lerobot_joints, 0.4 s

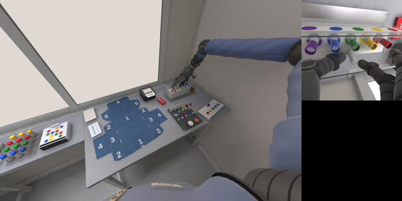R joints 106 53 -116 87 -59 22 19, 873 -395 109, 11 34 -93, -33 90 29, 59, tips 0 -24 176, 15 91 178, -15 25 178. Torso joints 749. Base. Camera 138 -20 667, 70 -10 -71, -14 -99 0
{"j1.pos": 105.7, "j2.pos": 52.7, "j3.pos": -116.3, "j4.pos": 86.6, "j5.pos": -59.3, "j6.pos": 22.4, "j7.pos": 19.4, "grip.pos": 39, "thumb_x.pos": 0.0, "thumb_y.pos": -23.5, "thumb_z.pos": 176.4, "index_x.pos": 15.2, "index_y.pos": 90.7, "index_z.pos": 178.3, "middle_x.pos": -15.2, "middle_y.pos": 24.8, "middle_z.pos": 178.4, "t1.pos": 749.1, "forward.pos": 0.0, "left.pos": 0.0, "turn_left.pos": 0.0}

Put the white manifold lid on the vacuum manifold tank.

{"j1.pos": 106.9, "j2.pos": 52.8, "j3.pos": -115.7, "j4.pos": 86.7, "j5.pos": -60.8, "j6.pos": 23.0, "j7.pos": 19.5, "grip.pos": 39, "thumb_x.pos": 0.0, "thumb_y.pos": -23.5, "thumb_z.pos": 176.5, "index_x.pos": 15.2, "index_y.pos": 90.6, "index_z.pos": 178.4, "middle_x.pos": -15.2, "middle_y.pos": 24.6, "middle_z.pos": 178.5, "t1.pos": 749.1, "forward.pos": 0.0, "left.pos": 0.0, "turn_left.pos": 0.0}
